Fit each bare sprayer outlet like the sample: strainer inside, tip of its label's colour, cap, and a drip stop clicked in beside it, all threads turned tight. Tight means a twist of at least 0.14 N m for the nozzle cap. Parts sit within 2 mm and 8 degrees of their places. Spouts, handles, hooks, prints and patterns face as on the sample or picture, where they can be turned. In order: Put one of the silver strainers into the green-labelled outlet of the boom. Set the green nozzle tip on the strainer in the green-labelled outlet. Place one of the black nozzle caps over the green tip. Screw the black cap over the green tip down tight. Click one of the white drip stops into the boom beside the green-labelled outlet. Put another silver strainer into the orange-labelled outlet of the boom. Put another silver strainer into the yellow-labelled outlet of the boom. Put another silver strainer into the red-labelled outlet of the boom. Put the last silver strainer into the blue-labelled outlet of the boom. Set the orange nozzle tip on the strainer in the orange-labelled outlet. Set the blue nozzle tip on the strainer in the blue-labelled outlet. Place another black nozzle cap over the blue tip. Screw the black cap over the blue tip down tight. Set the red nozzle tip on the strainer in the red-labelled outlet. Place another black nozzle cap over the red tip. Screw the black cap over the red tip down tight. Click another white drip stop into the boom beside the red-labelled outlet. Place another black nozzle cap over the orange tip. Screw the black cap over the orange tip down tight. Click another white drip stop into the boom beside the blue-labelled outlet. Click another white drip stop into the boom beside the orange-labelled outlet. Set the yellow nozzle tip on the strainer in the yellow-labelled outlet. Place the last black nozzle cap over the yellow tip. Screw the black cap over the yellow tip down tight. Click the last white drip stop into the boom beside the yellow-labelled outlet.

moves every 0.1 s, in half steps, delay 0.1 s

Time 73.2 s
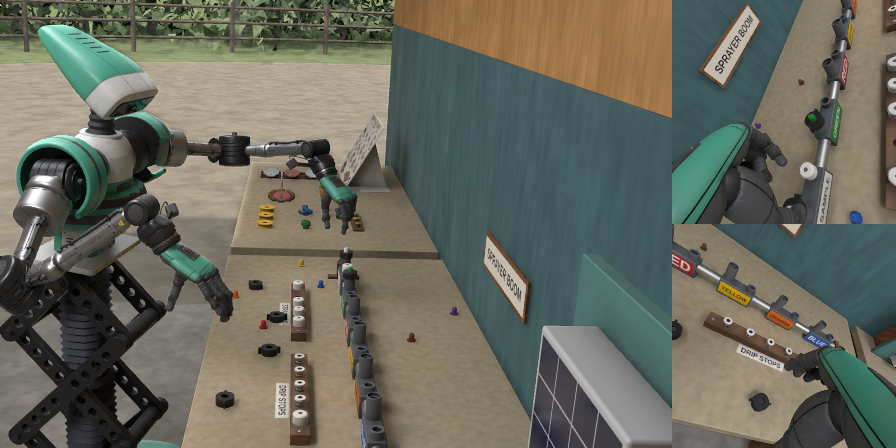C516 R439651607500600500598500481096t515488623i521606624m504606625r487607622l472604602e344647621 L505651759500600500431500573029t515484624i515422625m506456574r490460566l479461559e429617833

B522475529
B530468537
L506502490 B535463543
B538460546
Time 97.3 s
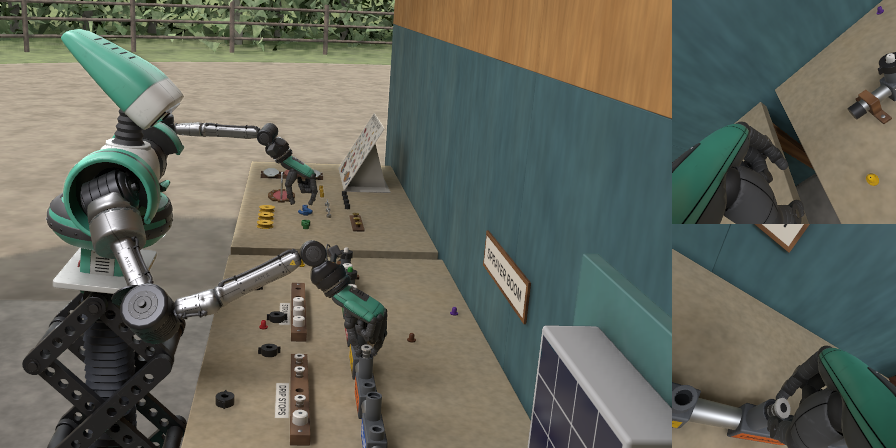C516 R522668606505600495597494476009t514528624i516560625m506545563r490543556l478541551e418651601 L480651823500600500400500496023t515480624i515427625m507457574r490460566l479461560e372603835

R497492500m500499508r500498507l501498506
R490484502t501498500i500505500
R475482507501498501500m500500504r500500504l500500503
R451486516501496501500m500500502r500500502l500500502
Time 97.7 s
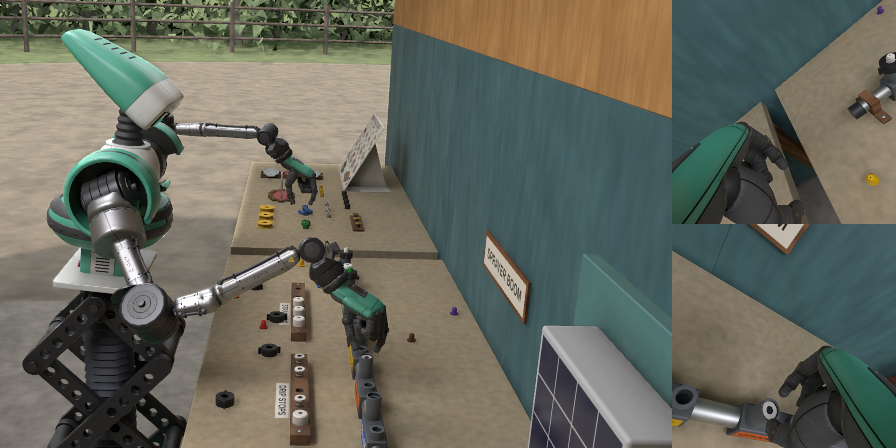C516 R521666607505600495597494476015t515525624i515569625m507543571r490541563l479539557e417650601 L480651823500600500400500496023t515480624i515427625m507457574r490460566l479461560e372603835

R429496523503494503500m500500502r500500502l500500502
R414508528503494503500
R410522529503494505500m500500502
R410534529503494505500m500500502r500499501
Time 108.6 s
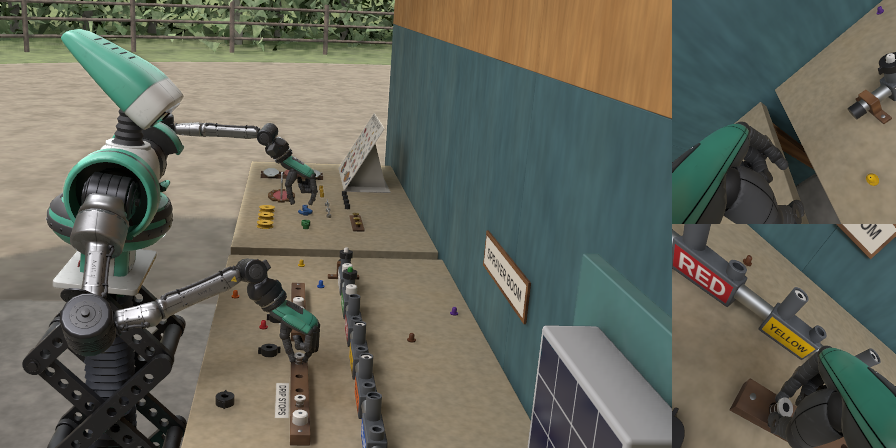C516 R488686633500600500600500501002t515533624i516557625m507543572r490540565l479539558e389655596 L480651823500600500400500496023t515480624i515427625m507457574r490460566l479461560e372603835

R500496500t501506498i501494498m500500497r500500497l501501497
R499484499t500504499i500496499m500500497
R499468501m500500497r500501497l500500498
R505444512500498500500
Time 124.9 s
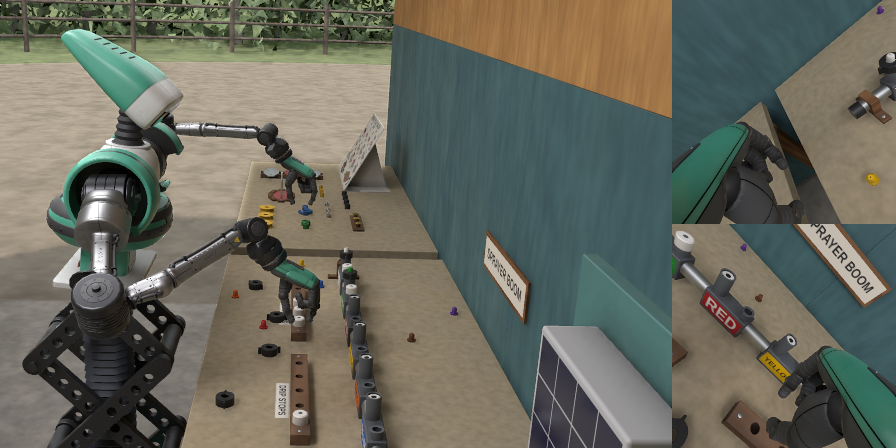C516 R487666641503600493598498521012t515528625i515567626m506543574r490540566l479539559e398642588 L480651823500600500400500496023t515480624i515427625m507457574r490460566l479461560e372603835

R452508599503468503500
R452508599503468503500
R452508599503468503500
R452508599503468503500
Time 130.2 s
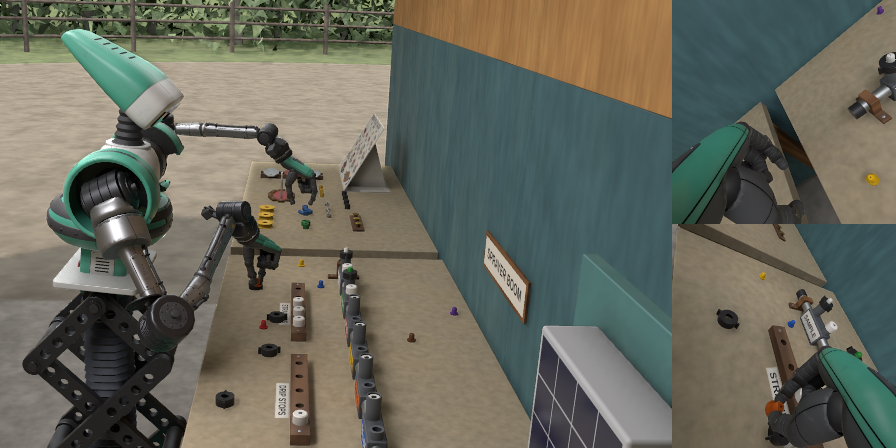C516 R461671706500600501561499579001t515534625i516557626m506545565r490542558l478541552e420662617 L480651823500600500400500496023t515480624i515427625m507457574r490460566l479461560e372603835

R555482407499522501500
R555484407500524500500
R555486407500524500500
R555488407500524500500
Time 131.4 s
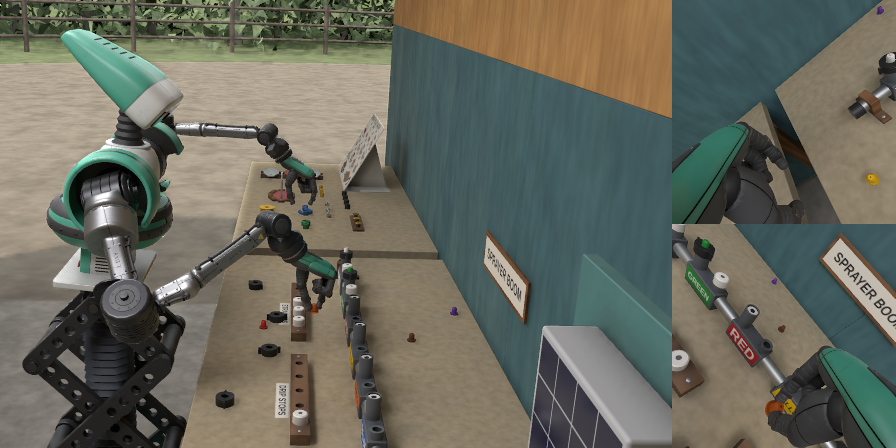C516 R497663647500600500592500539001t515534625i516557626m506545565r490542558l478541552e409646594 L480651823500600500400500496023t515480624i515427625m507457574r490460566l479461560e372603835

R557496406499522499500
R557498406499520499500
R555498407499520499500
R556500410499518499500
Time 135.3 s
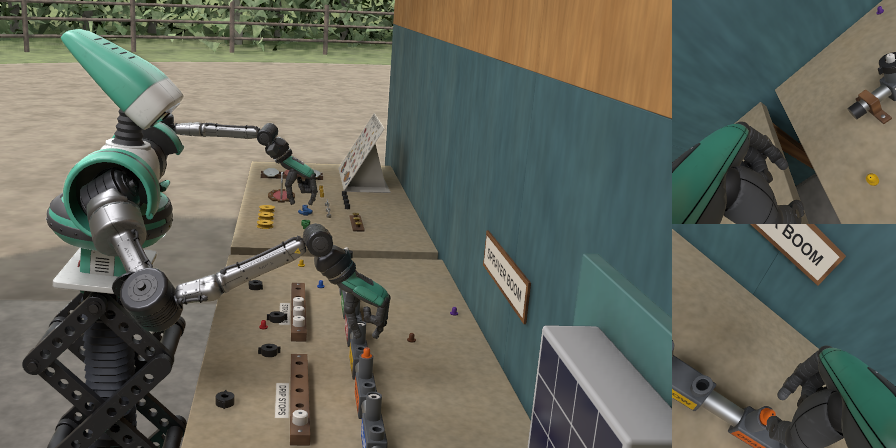C516 R521658610500600500600500508011t515528624i515565625m506544568r490541561l479540557e420641596 L480651823500600500400500496023t515480624i515427625m507457574r490460566l479461560e372603835

R483462600500490500500m500500502
R482472604500490500500m500500502r500500502
R484480606501490501500m500500502r500500502l500500501
R484486606501488501500m500500502r500500502
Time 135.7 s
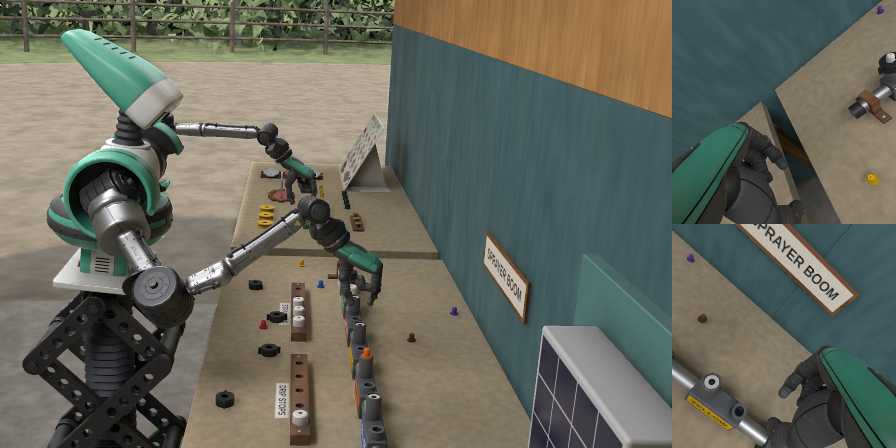C516 R518650629500600499599500514013t515527624i515567625m506544571r490541563l478540558e425641599 L480651823500600500400500496023t515480624i515427625m507457574r490460566l479461560e372603835

R482492607501488501500m500500502r500500502
R482494607500488500500m500500502
R482498607500486500500m500500502
R482500607500486500500
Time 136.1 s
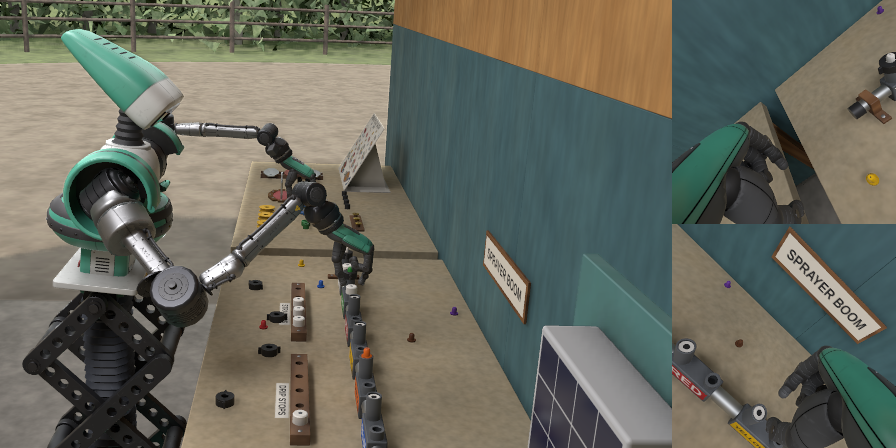C516 R515648652500600500598500522013t515527624i515567625m506543573r490541566l478540559e431643606 L480651823500600500400500496023t515480624i515427625m507457574r490460566l479461560e372603835

R482504607500486500500
R482508607501486499500
R482510607503486500500
R482512607501486501500
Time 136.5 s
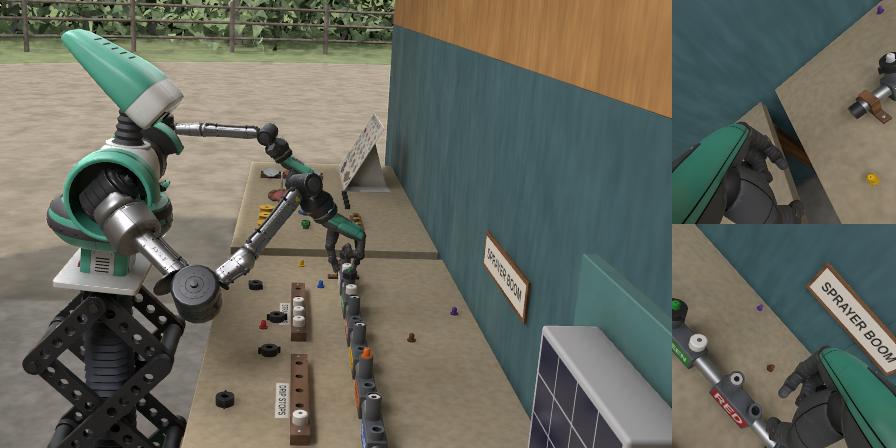C516 R511649675500600500595500532013t515527624i515567625m507543574r490541566l478540559e438646616 L480651823500600500400500496023t515480624i515427625m507457574r490460566l479461560e372603835

R482516604500486500500
R482518604500486500500
R482522604500486500500
R484524606501488499500
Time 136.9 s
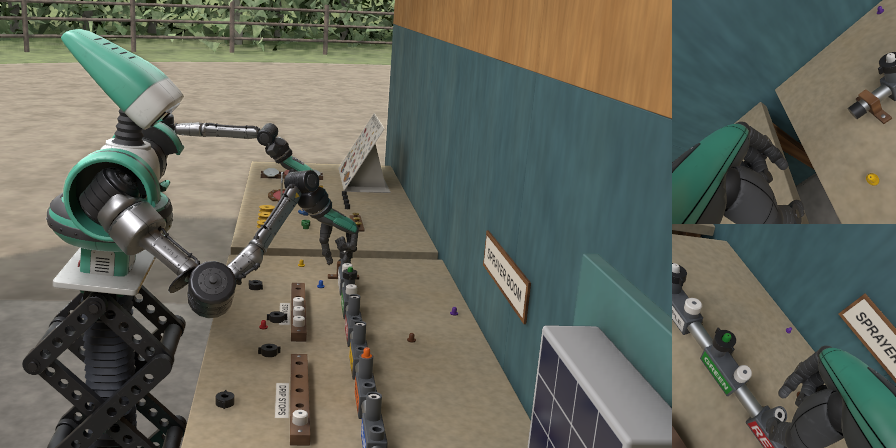C516 R507652697500600500591500541013t515527624i515567625m507543574r490541566l478540559e443647628 L480651823500600500400500496023t515480624i515427625m507457574r490460566l479461560e372603835

R483528603501488499500
R485530601500486500500
R483534600500486500500
R483538600503488500500
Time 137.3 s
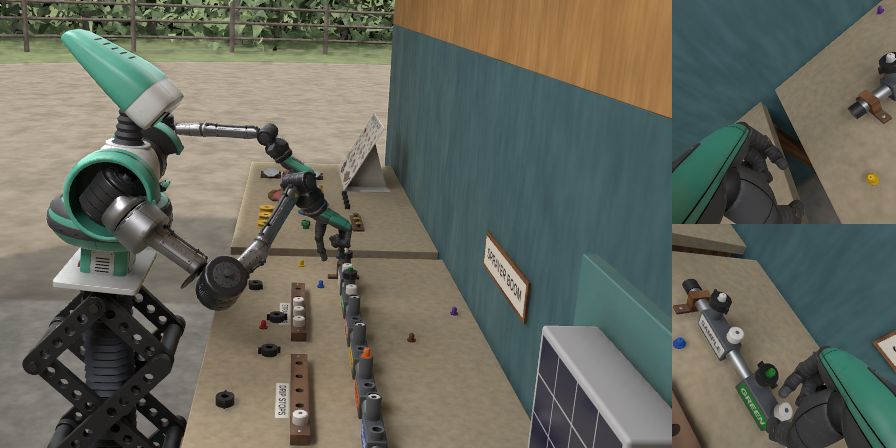C516 R504658719500600499587501550013t515527624i515567625m507543574r490541566l478540559e446649642 L480651823500600500400500496023t515480624i515427625m507457574r490460566l479461560e372603835

R485542599503490500500
R484546596501490499500
R484552593501488499500
R485556589501490499500e495500554
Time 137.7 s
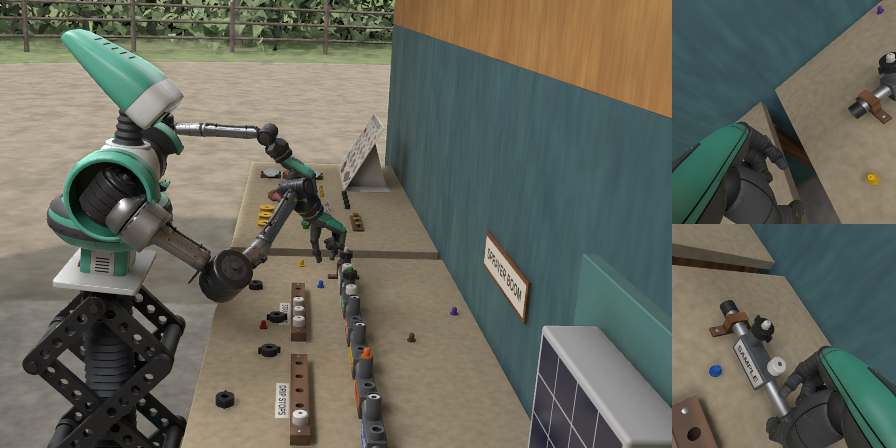C516 R500667740500600500582501557013t515527624i515567625m507543574r490541566l478540559e446650655 L480651823500600500400500496023t515480624i515427625m507457574r490460566l479461560e372603835

R488556577501490499500e504488541
R490550563501492499500e510478528
R493542544501492501500e512476516
R496530529501494501500e510480509
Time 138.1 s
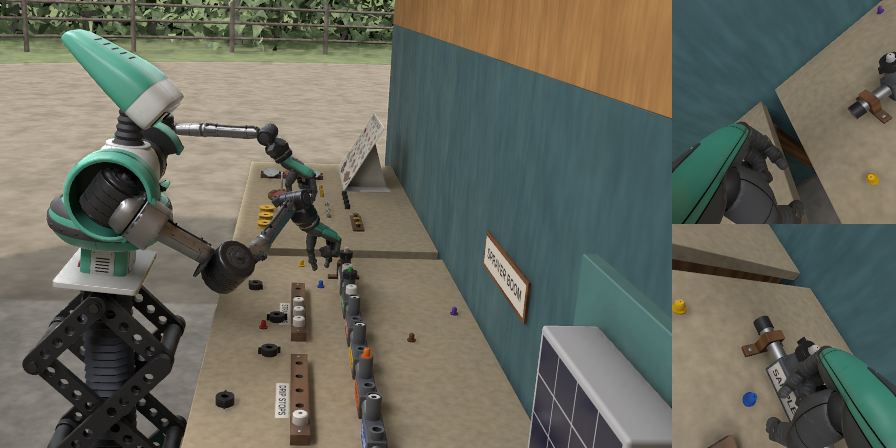C516 R498678757500600499578500563013t515527624i515567625m507543574r490541566l478540559e446648665 L480651823500600500400500496023t515480624i515427625m507457574r490460566l479461560e372603835

R499516513e506488502
R499504504
hold
hold
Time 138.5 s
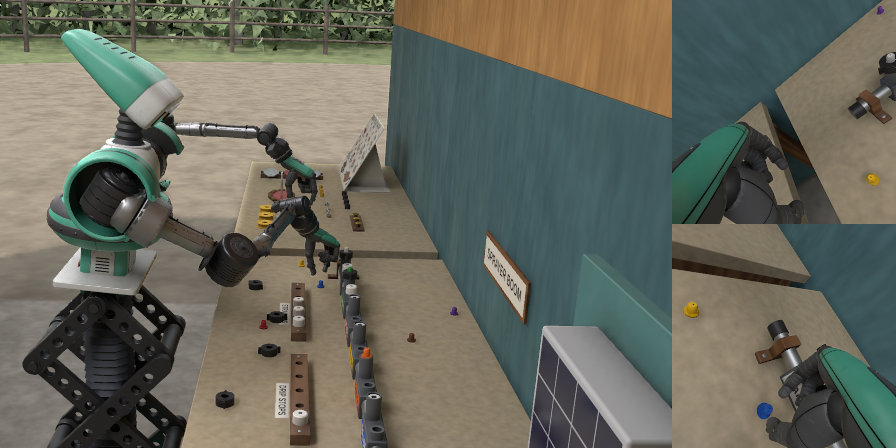C516 R497682761500600500576500565013t515527624i515567625m507543574r490541566l478540559e448644666 L480651823500600500400500496023t515480624i515427625m507457574r490460566l479461560e372603835

R504512501e504494498
R510524504e510486498
R509530502e510484498
R504530501e508486497
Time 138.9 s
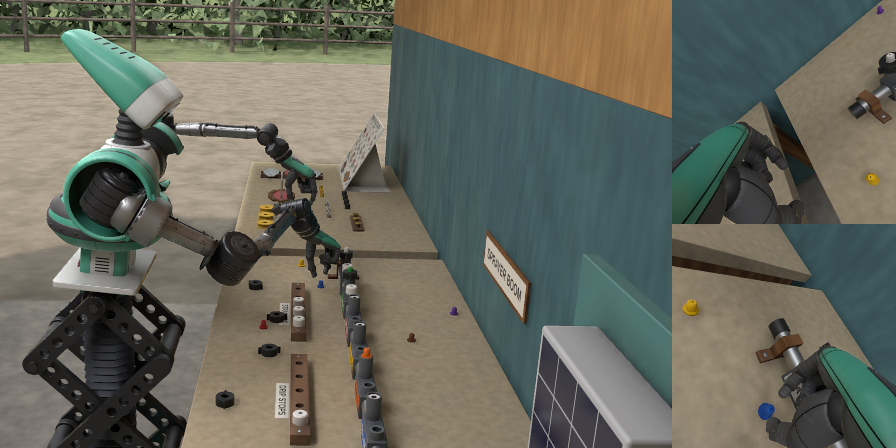C516 R498685761500600500576500565013t515527624i515567625m507543574r490541566l478540559e449643666 L480651823500600500400500496023t515480624i515427625m507457574r490460566l479461560e372603835

R500526500e505490497
R500520500t500503500i500497500e505492497
R501512499t500505500i500495500e505492497
R501506499e505490497
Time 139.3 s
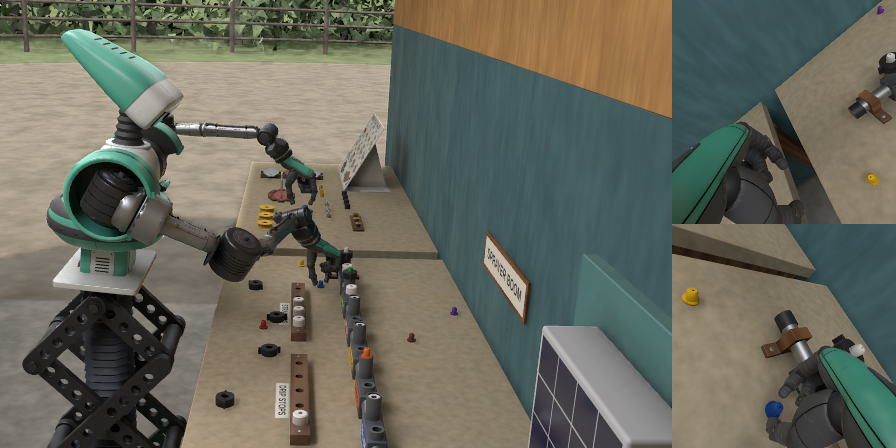C516 R498690762500600500576500565012t515528624i515566625m507543574r490541566l478540559e450641666 L480651823500600500400500496023t515480624i515427625m507457574r490460566l479461560e372603835

R500502500t500504500i501495500e505488497
Rt500504500i501495500e504488498
R499502499t500504500i501495500
Rt500504500i500495500e504490498
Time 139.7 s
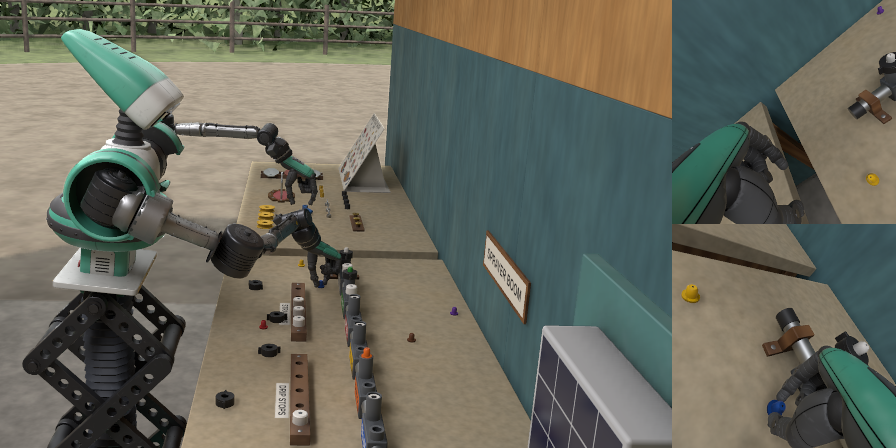C516 R499691762500600500576500565004t515533624i516560626m507543574r490541566l478540559e451639665 L480651823500600500400500496023t515480624i515427625m507457574r490460566l479461560e372603835

Rt500502499i500497499
R500502500t501506498i501493498m500500498r500500498l501500499
Rt500507497i501493497m500500497r500500497l501500497
Rt500509498i501492498
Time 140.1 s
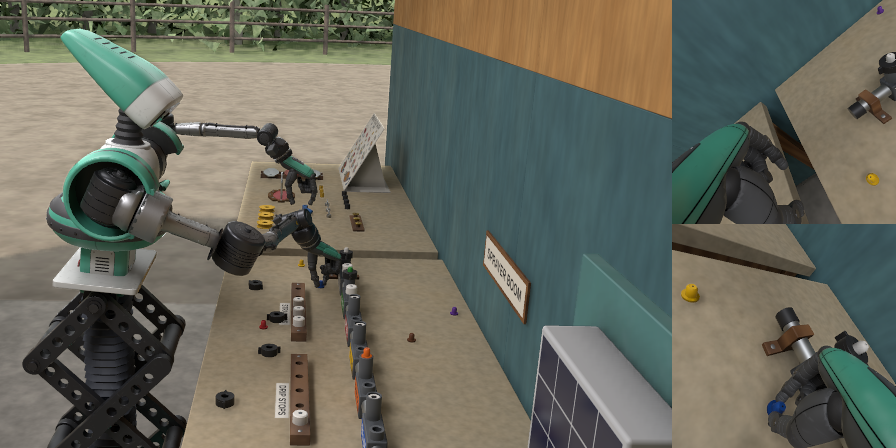C516 R499692761500600500576500565002t515534624i516558626m507543574r490541566l478540559e452637665 L480651823500600500400500496023t515480624i515427625m507457574r490460566l479461560e372603835

R499498499m500500497r500500497
R499486499t501508498m500500497r500500497l500500498e508484497
R500470497500502500500m500500497l500500498e512476495
R502444489500506500500m500500497r500500497l500501498e515472486
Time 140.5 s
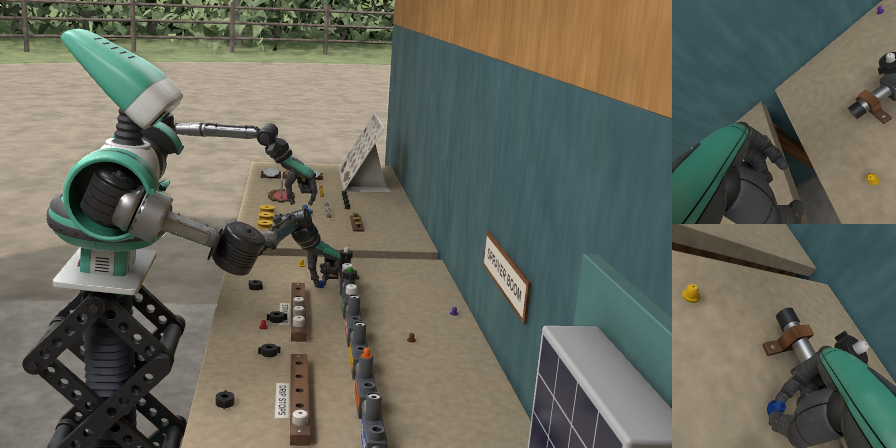C516 R498691761500600500576500565001t515535624i516558626m507544570r490541562l479540556e452636665 L480651823500600500400500496023t515480624i515427625m507457574r490460566l479461560e372603835

R503424473500510500500
R507414450500512500500m500500497r500501498l500501498
R509418430499512501500
R509428414499512501500
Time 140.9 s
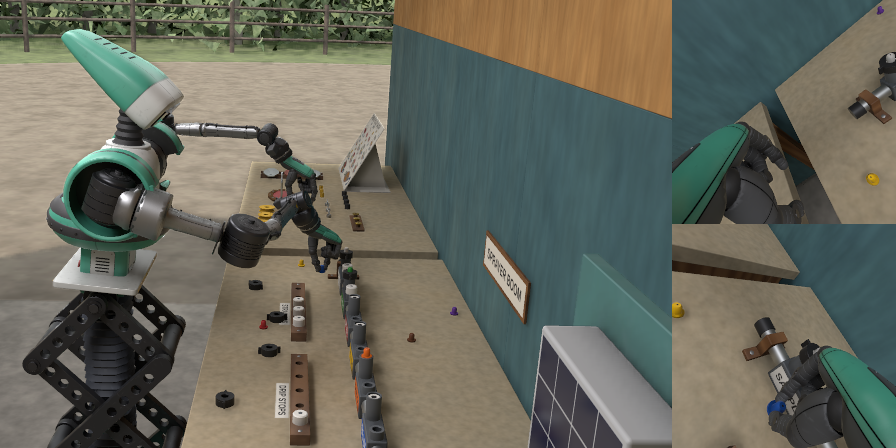C516 R499677756500600501580499560001t515535624i516558626m507544567r490541559l479541554e455631659 L480651823500600500400500496023t515480624i515427625m507457574r490460566l479461560e372603835

R511436406500512500500m500501498r499501499e505474422
R511446400499514501500e499476416
R512452396499514501500e492480418
R512460393499516501500e487486419
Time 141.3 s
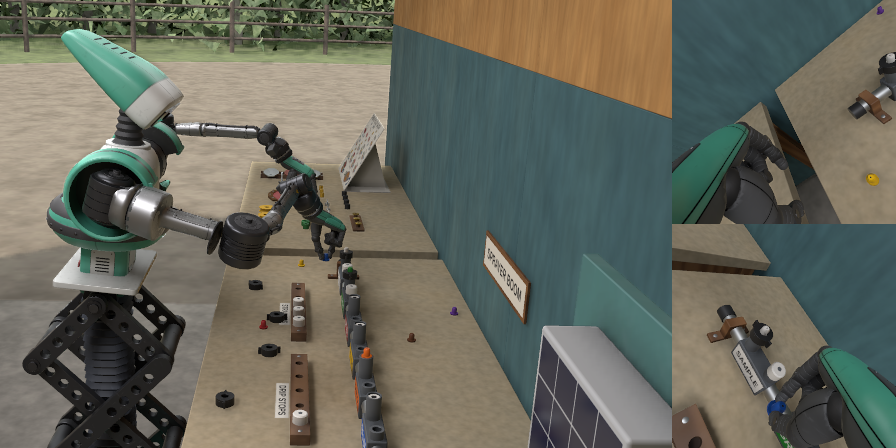C516 R502663737500600501585499552002t515535624i516558626m507545564r490542558l478541553e456626642 L480651823500600500400500496023t515480624i515427625m507457574r490460566l479461560e372603835

R515464390499516501500e481486419
R515470390499516501500e475488419
R513472389499518501500e470486422
R513478389499518501500e466488424
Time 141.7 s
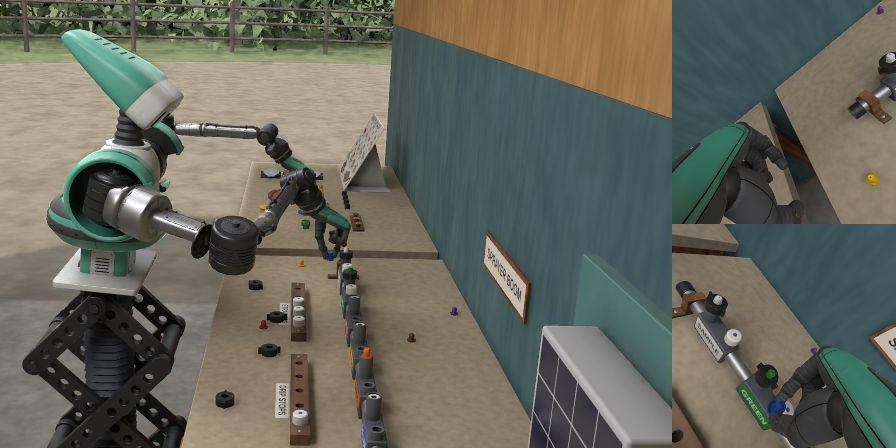C516 R504655715500600500591500542002t515535624i516558626m507545564r490542558l478541553e453623625 L480651823500600500400500496023t515480624i515427625m507457574r490460566l479461560e372603835

R513480389500518500500e462488429
R513484389500518500500
R515484387499520501500
R513488389499520501500
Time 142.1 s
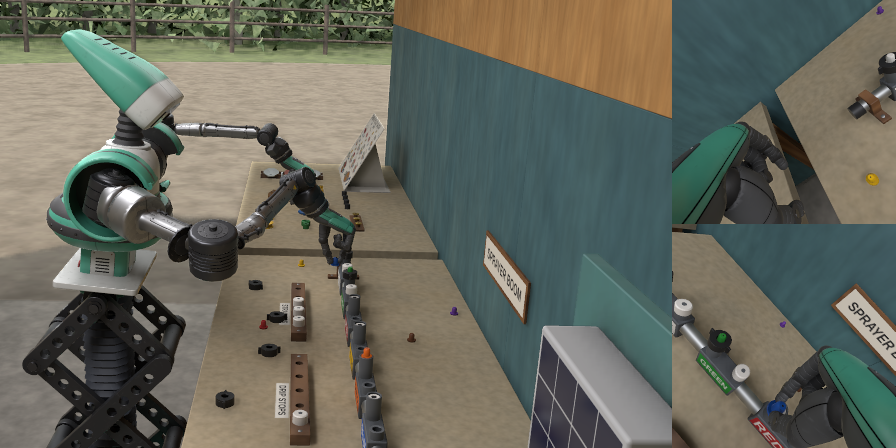C516 R507651691501600501595499530002t515535624i516558626m507545564r490542558l478541553e444621609 L480651823500600500400500496023t515480624i515427625m507457574r490460566l479461560e372603835

R513490389499518501500
R513492389500518500500
R515494387500520500500e448480451
R515496387500520500500e451482459
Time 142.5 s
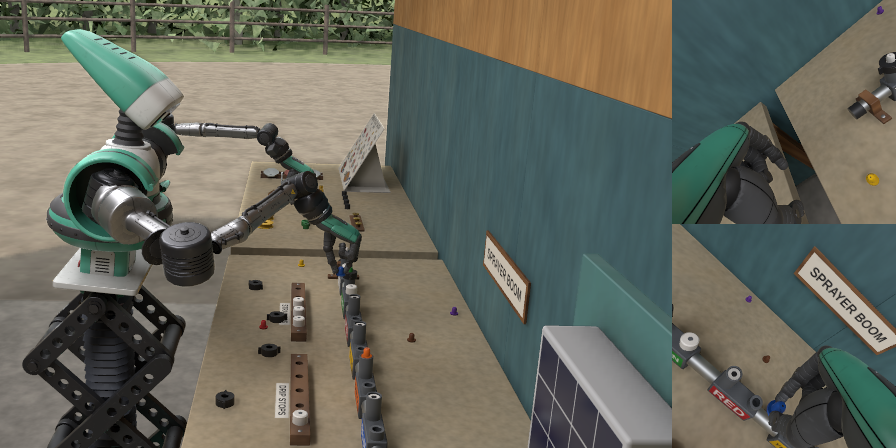C516 R510648667500600501599500516002t515535624i516558626m507545564r490542558l478541553e434619598 L480651823500600500400500496023t515480624i515427625m507457574r490460566l479461560e372603835

R515498387499520501500e453488466
R515500390497518500500e453492469
R515502390499518499500e457488473
R513506389500518500500
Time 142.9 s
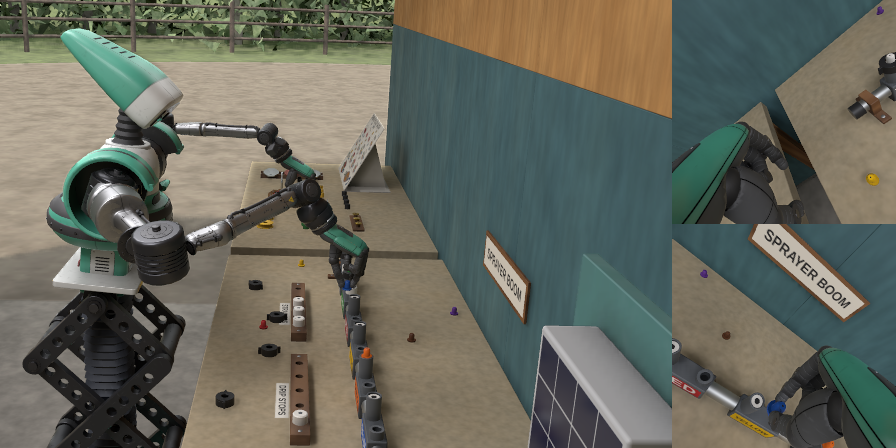C516 R513648644500600500600500502002t515535624i516558626m507545564r490542558l478541553e424616590 L480650823500600500400500496023t515480624i515427625m507457574r490460566l479461560e372603835

R515506387500520500500
R515508387500518500500
R515510387500518500500
R513512389499516499500
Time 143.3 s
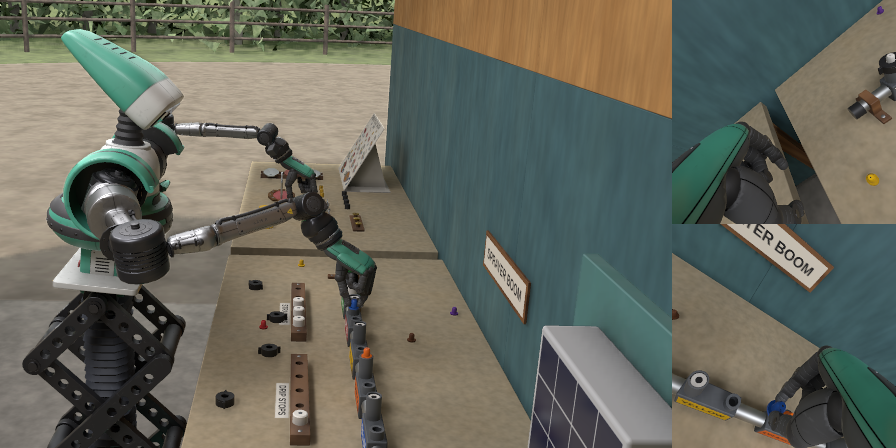C516 R516649620500600500599500489002t515535624i516558626m507545564r490542558l478541553e416614585 L480651823500600500400500496023t515480624i515427625m507457574r490460566l479461560e372603835

R515514390499516499500
R515518390500516500500
R515522390500516500500
R513526392499514499500
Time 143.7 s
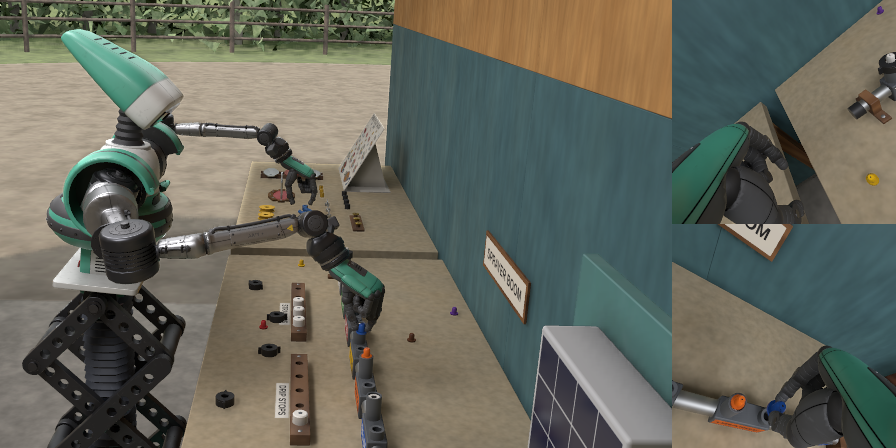C516 R519653596500600500597500477002t515535624i516558626m507545564r490542558l478541553e413614584 L480651823500600500400500496023t515480624i515427625m507457574r490460566l479461560e372603835

R514528394499514499500
R513528404499512499500e512502505
R511530419500512500500e516500506
R508524437499510499500e516506506
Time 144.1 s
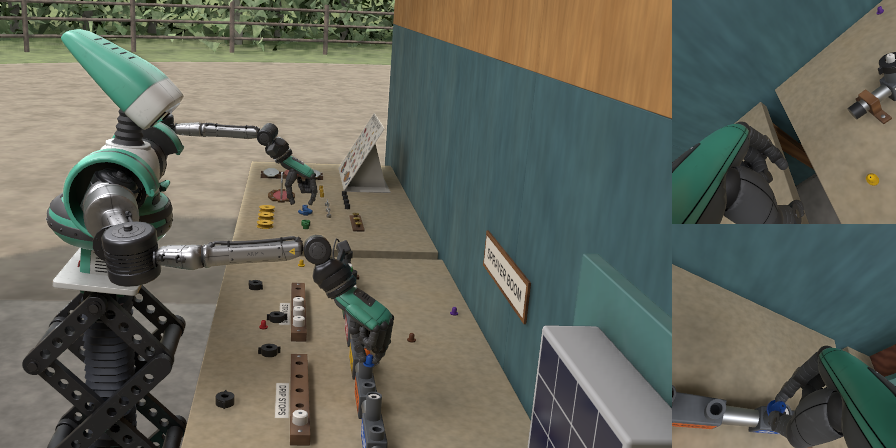C516 R522659574500600500595500468002t515535624i516558626m507545564r490542558l478541553e414615584 L480651823500600500400500496023t515480624i515427625m507457574r490460566l479461560e372603835

R505518459499508499500e512508505
R503508479499506499500
hold
R500500500500500500500
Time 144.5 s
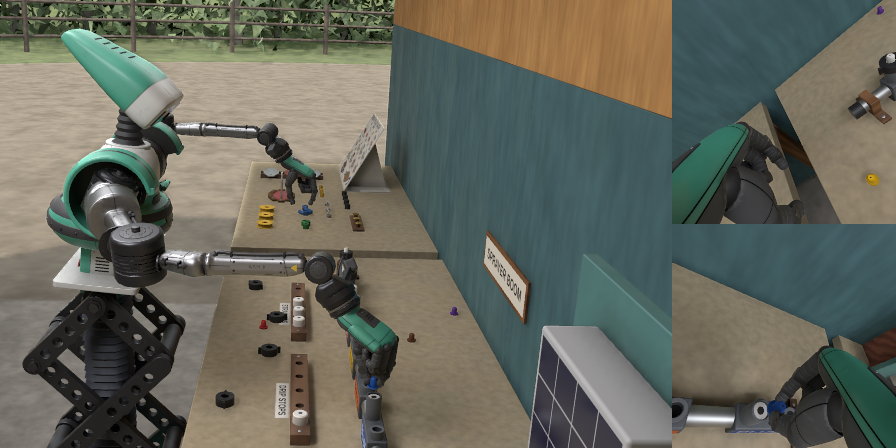C516 R523663564500600500593500462002t515535624i516558626m507545564r490542558l478541552e416616586 L480651823500600500400500496023t515480624i515427625m507457574r490460566l479461560e372603835

hold
hold
R500500503
R500502506500500497500
R502506507498500496500
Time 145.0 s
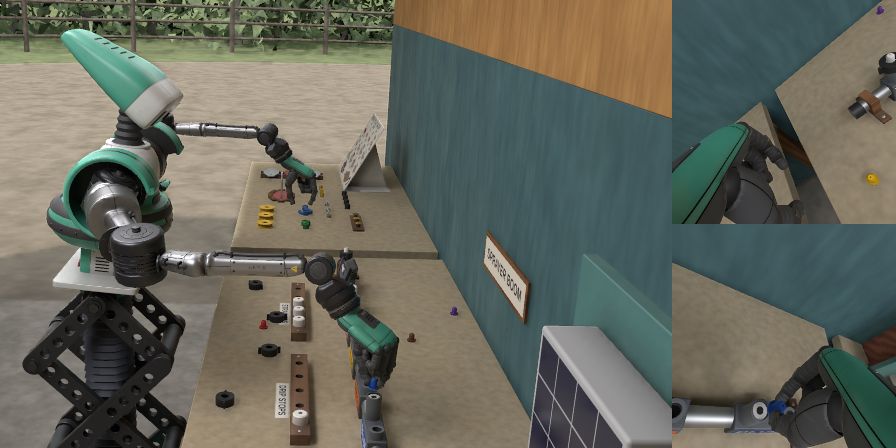C516 R523663564500600500593500462002t515535624i516558626m507545564r490542558l478541553e416616586 L480651823500600500400500496023t515480624i515427625m507457574r490460566l479461560e372603835

R500508506500500494500
R500508506500500494500
R500510506
R502510504500500497500
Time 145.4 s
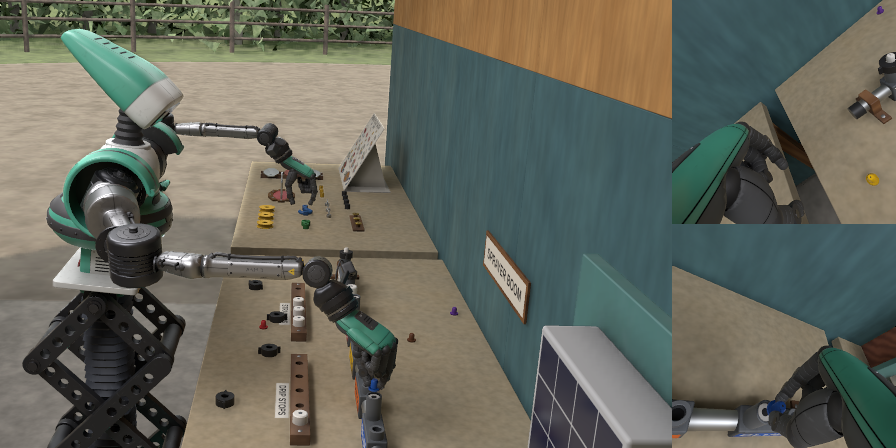C516 R523664566504600500592496462002t515535624i516558626m507545564r490542558l478541552e415616585 L480651823500600500400500496023t515480624i515427625m507457574r490460566l479461560e372603835

R500510503500500497500
R499508501
R499508501
R500510500
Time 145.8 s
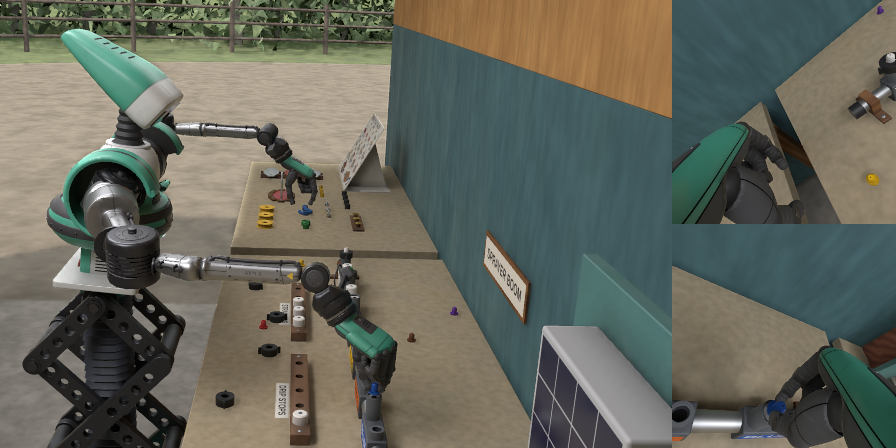C516 R524666566505600499592495462002t515535624i516558626m507545564r490542558l478541552e414616585 L480651823500600500400500496023t515480624i515427625m507457574r490460566l479461560e372603835

R500510500
R500508500
R500504500
R500504500
